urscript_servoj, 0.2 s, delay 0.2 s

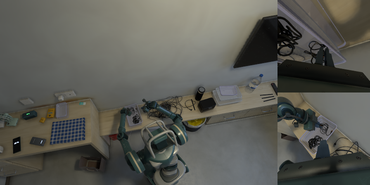R joints 34 27 -27 112 43 -88 4, 522 -129 223, 49 36 -79, 59 -81 0, 0. L joints 63 -1 -72 32 -109 52 -39, 641 -12 50, 28 -35 -89, 90 41 12, 7. Torso joints 151. Base. Camera -240 236 1998, 46 -21 -86, -52 -85 -7
servoj([0.5943, 0.4674, -0.4645, 1.9517, 0.7497, -1.5395, 0.0785]) # right
rq_move(255) # right
servoj([1.1054, -0.0215, -1.2555, 0.5650, -1.9048, 0.9046, -0.6809]) # left
rq_move(240) # left
set_torso([0.151])
set_base([0.000, 0.000, 0.0000])

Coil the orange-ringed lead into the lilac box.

rq_move(205) # left
set_base([0.000, 0.000, -0.0003])
